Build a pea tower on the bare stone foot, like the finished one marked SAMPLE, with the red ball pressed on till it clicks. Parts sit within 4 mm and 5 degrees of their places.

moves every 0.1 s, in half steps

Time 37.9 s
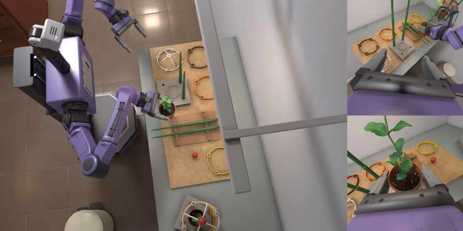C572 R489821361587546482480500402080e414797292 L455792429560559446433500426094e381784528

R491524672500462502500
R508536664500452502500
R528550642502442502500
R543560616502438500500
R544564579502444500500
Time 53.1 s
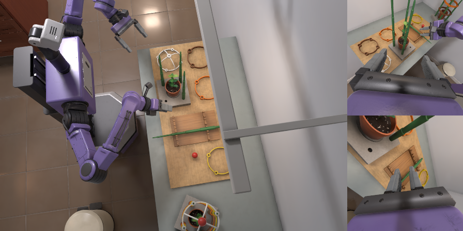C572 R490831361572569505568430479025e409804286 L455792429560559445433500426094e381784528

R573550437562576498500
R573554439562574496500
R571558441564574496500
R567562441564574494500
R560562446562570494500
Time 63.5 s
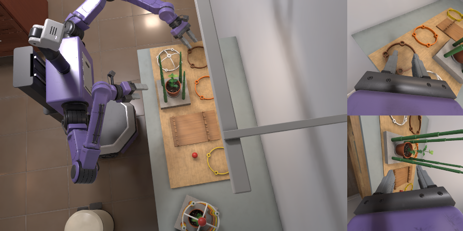C572 R458807377568568529562427527060e401798285 L523842457562557446435499424039e411809521

R476458483574558527500 L619588550
R478460483574558529500 L594570539
R480460482576558529500 L568550528
R480462482576556531500 L540528515
R480462482576556531500 L519512508500498498500
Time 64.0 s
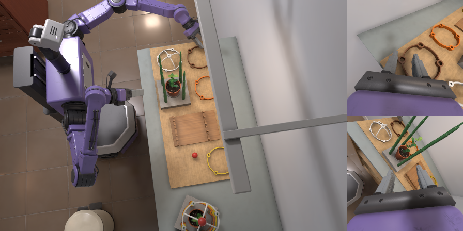C572 R454800374567564536574443465060e399803282 L539854463562557446435499424039e422820511

R482464482574554531500
R484464484575554533500
R484468486571550534500
R484470486564546530500
R489478489552536526500 L500498500
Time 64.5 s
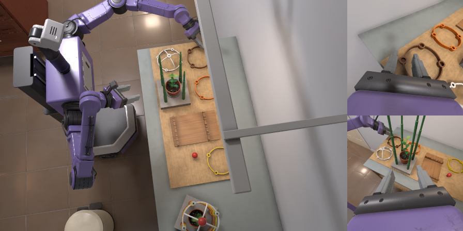C572 R451793370568560543562485423060e396808280 L539854464563556447436500423039e423821510

R491484491536526518500
R495490495522514511500
hold
hold
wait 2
L505514495
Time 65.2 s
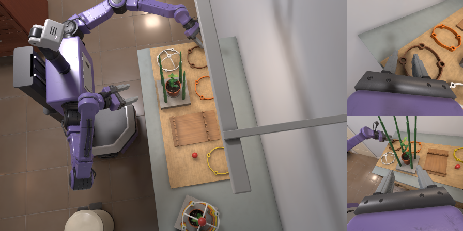C572 R450791370567559545555500417060e395809280 L539854464563556447436500423039e423820510

L511530493500500498500
L515540490
L515540490
L509532493
L505522495
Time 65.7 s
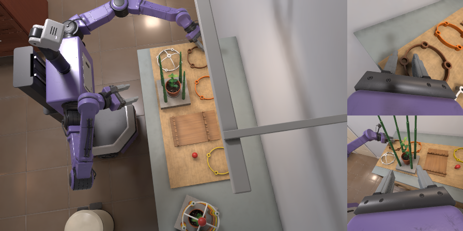C572 R450792370567559545555500417060e395809280 L542860462564556447436500423039e424824507

hold
hold
hold
L500500502498498500461
hold
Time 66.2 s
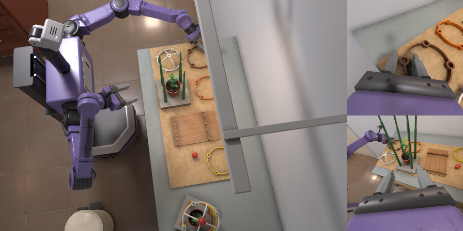C572 R450792370567559545555500417060e395809280 L542862462564556447436500423039e425825507

hold
L500500500500500500500
L500496500
L500470500
L500442500
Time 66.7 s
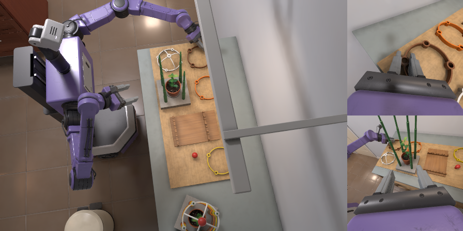C572 R450792370567559545555500417060e395809280 L542861462564555447436499423023e425825507

L498430500
L498438500
L498460500
hold
hold
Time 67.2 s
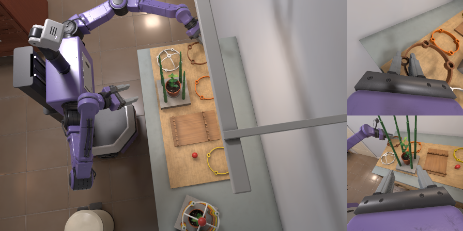C572 R450792370567559545555500417060e395809280 L542851462564555447436500423023e424820507

hold
hold
L486456498
L469412498500498500500
L453366496
L443342495500498500500e456414534
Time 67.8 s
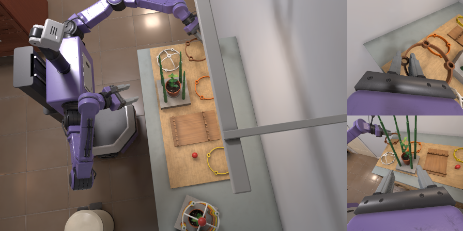C572 R450792370567559545555500417060e395809280 L539841462564555447437500423023e422814510

L440334491500498500500e457410524
L442330487
L443330483500498500500
L443328479500498500500
L442328473
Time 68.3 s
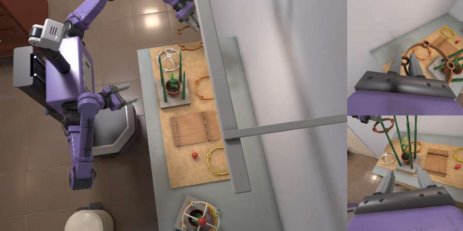C572 R450792370567559545555500417060e395809280 L527805459565555448438500422023e414798513

L441330465
L442334453
L442340443
L442352423
L442368404
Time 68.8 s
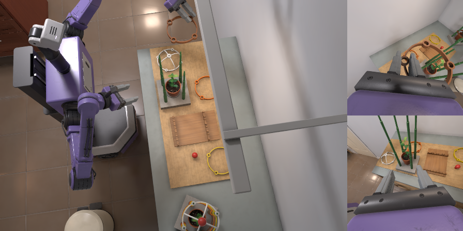C572 R450792370567559545555500417060e395809280 L515774449565555448438500421023e410783505

L445396380
L450426361
L457468348500502500500
L464502343500504500500e500474437
L472532358
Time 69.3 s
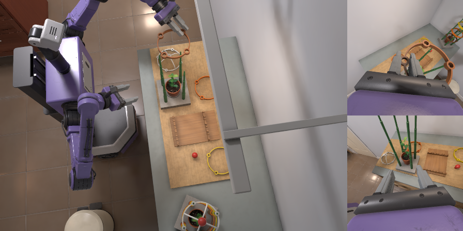C572 R450792369567559545555500417060e395809280 L506763421565556448437500422023e410774491

L481546383500504500500
L488546423
L494538454
hold
hold
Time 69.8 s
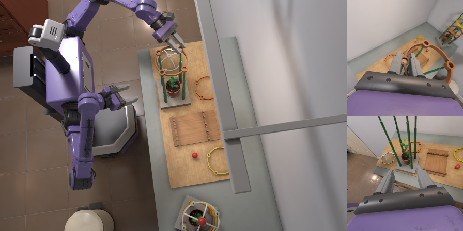C572 R450792370567559545555500417060e395809280 L505771408564556447437500423023e410774487

L498502498
hold
hold
hold
L502508502
L502516502
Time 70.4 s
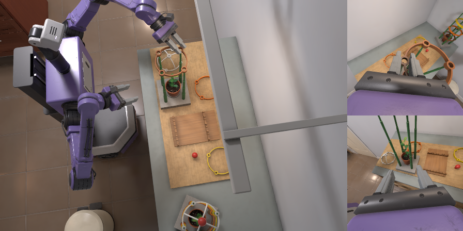C572 R450792370567559545555500417060e395809280 L504771408564556447436500423023e410774487

L502528502
L502538500
L500548500
L500558500
L500570500
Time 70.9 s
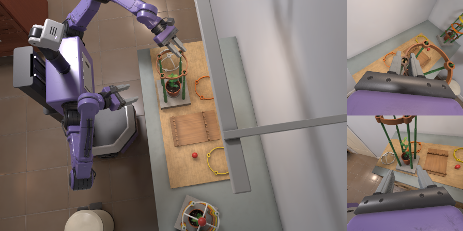C572 R450792369567559545555500417060e395809280 L505779408564555447437500423023e411775490

L500580500
L500588500
L500590500
L498594500
L498594500
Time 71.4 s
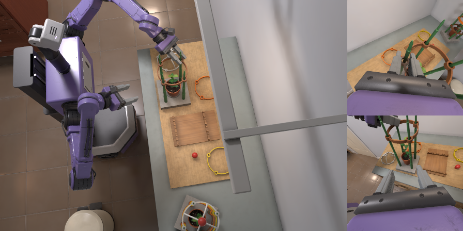C572 R450792370567559545556500417060e395809280 L505797408564555447437500423023e412779496

L498594500
L500596500e504514516
L500596500
L500596500
L498594500
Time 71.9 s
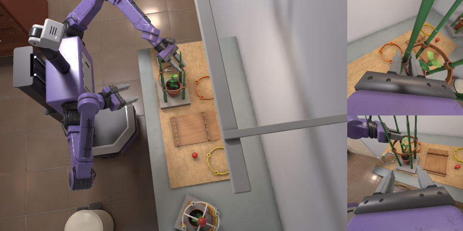C572 R450791370567559545555500417060e395809280 L505813408564555447437500423023e413782499

L498594500
L498590500
L500582500
L498568500
L500552500
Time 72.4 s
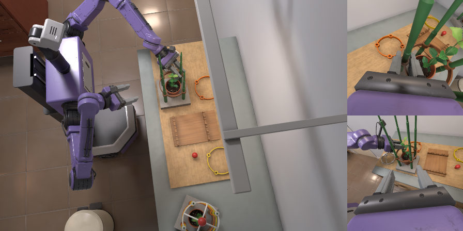C572 R450792370567559545555500417060e395809280 L505830408564556447437500423023e415785499

L498534500
L500520500
L500510500
hold
hold
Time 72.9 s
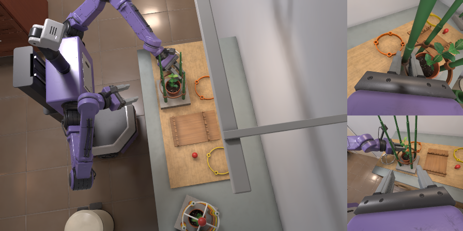C572 R450792370567559545555500417060e395809280 L505835408564556447437500423023e416786499

hold
L500500500500500500510
hold
hold
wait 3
L493486505
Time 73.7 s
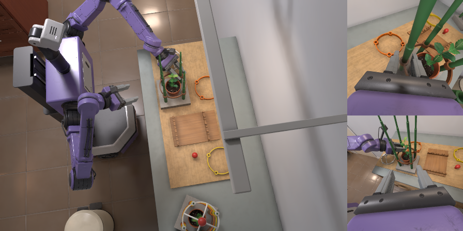C572 R450792370567559545555500417060e395809280 L505835408564556447437500423033e416786499

L485472512
L475462529
L468462548
L478474569
L502488584
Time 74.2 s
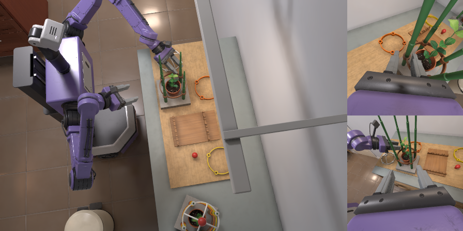C572 R450791369567559545556500417060e395809280 L501829414565555447437500423033e411785506

L546514581500498500500
L587538566500496500503
L621560535500494500500
L638576507500492500500
L647586484500490500500
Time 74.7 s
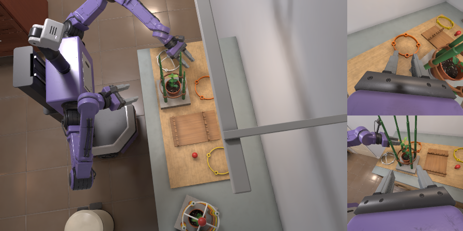C572 R450791370567559545555500417060e395809280 L519837425566556449439500421036e417795507

L648588472500488500500
L639582467500488498500
L625572466500488498500
L595558472500490498500
L568540479
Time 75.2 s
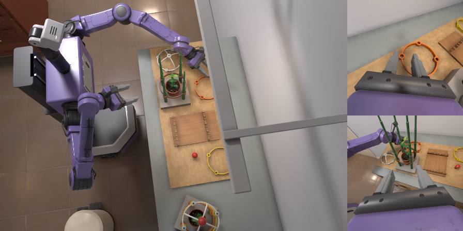C572 R450792369567559545555500417060e395809280 L543852419569556454444500417036e431812486

L539524487
hold
hold
hold
hold
L505514495498498500500
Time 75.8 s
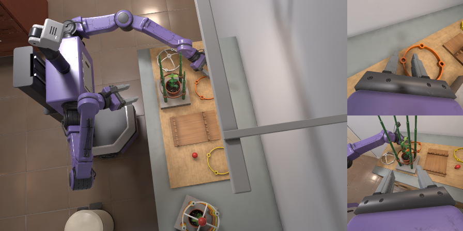C572 R450791370567559545555500417060e395809280 L547854418570555454445500416036e433817480

L511530493
L515542490
L515542492500498500500
L511532493
L508520497
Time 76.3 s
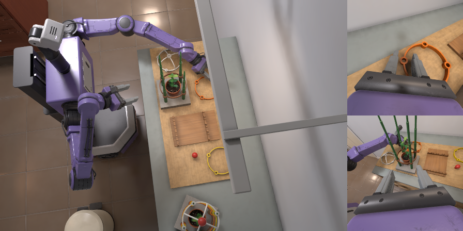C572 R450792369567559545555500417060e395809280 L549861417570555455446499416036e434822475

L502510498
hold
hold
hold
L500500500
L500500500500500500464
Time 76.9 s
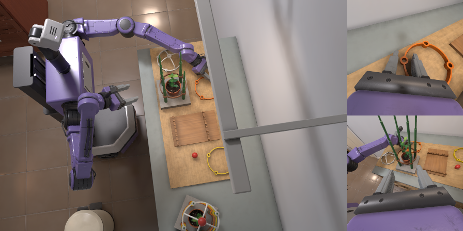C572 R450792370567559545555500417060e395809280 L550862416570555455446500416036e434823474

hold
hold
hold
L500484500
L500456500
L500434500
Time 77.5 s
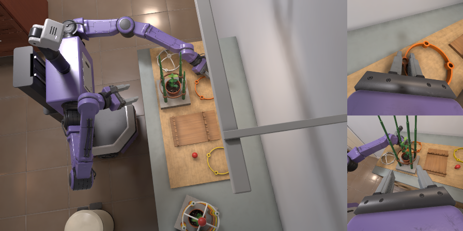C572 R450792370567559545555500417060e395809280 L550860416570555455446500416020e434822474

L498432502
L498448500
hold
L500486500
hold
